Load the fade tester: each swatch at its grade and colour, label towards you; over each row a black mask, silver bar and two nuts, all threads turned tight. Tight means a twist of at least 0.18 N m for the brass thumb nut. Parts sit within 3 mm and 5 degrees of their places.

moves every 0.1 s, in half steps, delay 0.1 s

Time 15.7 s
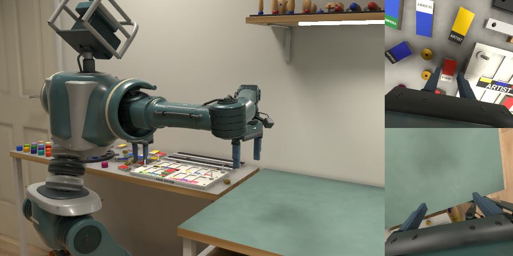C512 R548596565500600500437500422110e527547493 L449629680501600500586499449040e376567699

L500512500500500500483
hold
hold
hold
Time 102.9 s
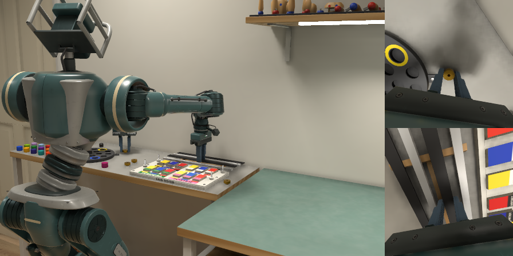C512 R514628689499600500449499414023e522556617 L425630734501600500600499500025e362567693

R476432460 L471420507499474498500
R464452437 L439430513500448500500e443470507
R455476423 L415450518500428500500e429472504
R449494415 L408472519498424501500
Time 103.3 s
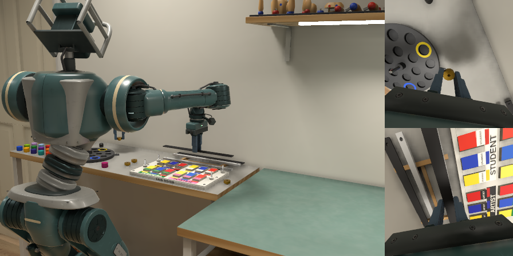C512 R508616679499600500449500414023e527547609 L416615737500600501596499528025e354560694

R449500413 L417486518498428501500
R449500413 L439492513500446500500
R449502415 L461498509500466500500
R453502418 L481500505500484500500
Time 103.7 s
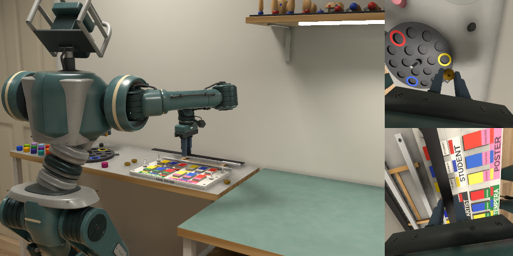C512 R497616660499600500449500414023e532546597 L400612740501600500574499568025e341558693

R456504425 L494500502
R469514448
R485522474
R494518491
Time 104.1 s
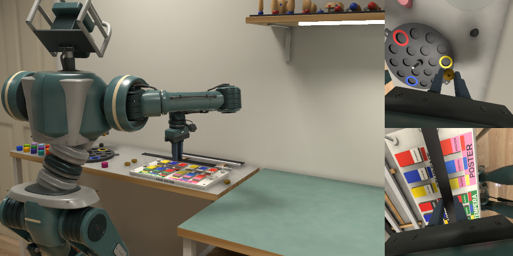C512 R489618647499600500449499414023e535547589 L398612740501600500571499571025e339558693

R499506498500498500500
R500500500
hold
R500502500
R500510500499502498500
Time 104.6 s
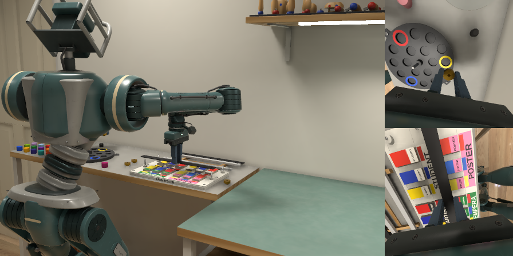C512 R489619646499600500450499413023e535548589 L399612740501600500571499571025e339558693

R500518500
R501520502499500498500
R500518500
R500510500
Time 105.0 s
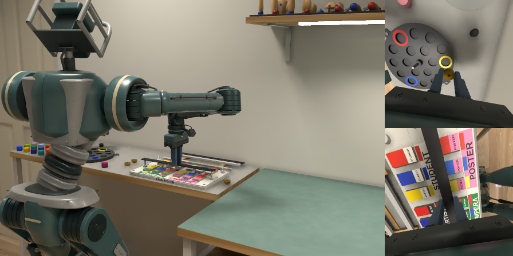C512 R489622646500600499449499414023e534550590 L399612740501600500571499571025e339558693

hold
hold
hold
R500508500
R500518500
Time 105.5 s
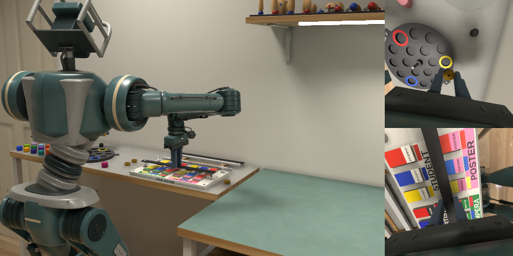C512 R489624646500600499450499414023e534550590 L399612740501600500571499571025e339558693

R500520500
R500516500500500500511
R500510500
hold
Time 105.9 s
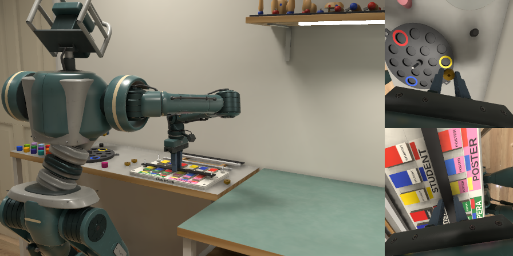C512 R489627646500600499450499414024e534552591 L399612740501600500571499571025e339558693

hold
R500496500
R500478500e500486500
R502460506e502480499
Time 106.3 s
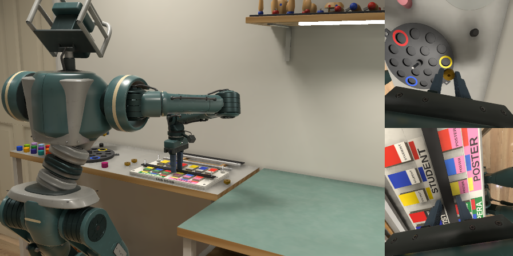C512 R489627646500600499450499414034e534552591 L399612740501600500571499571025e339558693

R510454537e497478514
R519460570500500500491e487482544
R523478598
R527492612
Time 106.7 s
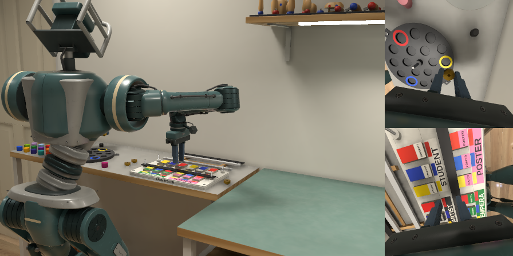C512 R491619654500600499450499414030e533547594 L399612740501600500571499571025e339558693

R531500617501500502500
R531502617
R531502619
R528502616
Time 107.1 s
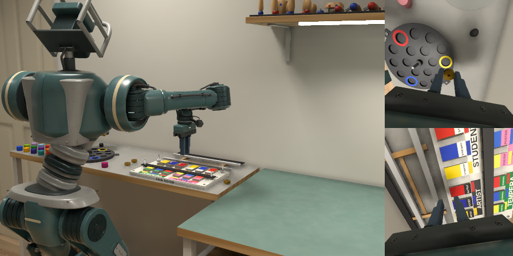C512 R497618678499600499450499414025e526548611 L399612740501600500571499571025e339558693

R526502606
R524502589
R518502564
R512502541502500499500
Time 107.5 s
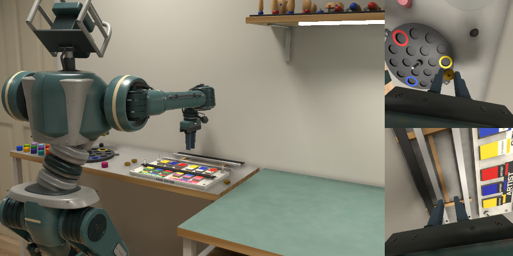C512 R502618701499600499450498414025e513551628 L399612741501600500571499571025e339558693

R505502519
hold
hold
hold
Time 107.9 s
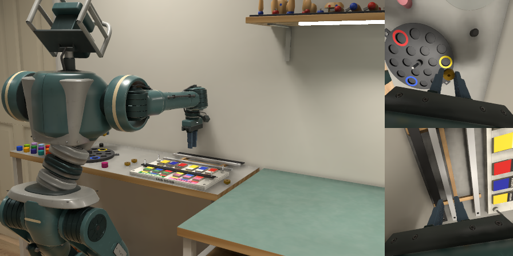C512 R504619706499600499450499414025e508552632 L399612740501600500571499571025e339558693

hold
hold
R503500501
hold
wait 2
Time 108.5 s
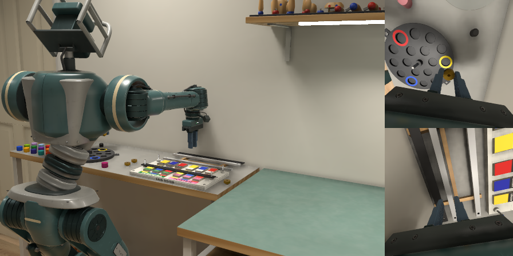C512 R504619706499600500450499414025e508552632 L399612740501600500571499571025e339558693

R519508488
R538516477
R559524464
R562528461
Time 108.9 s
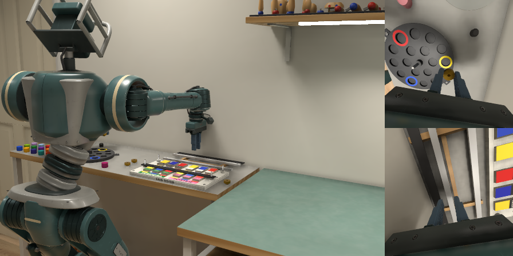C512 R509621703499600500450499414025e511553630 L399612740501600500571499571025e339558693

R550534470
R528536483
R512534493
R504526499
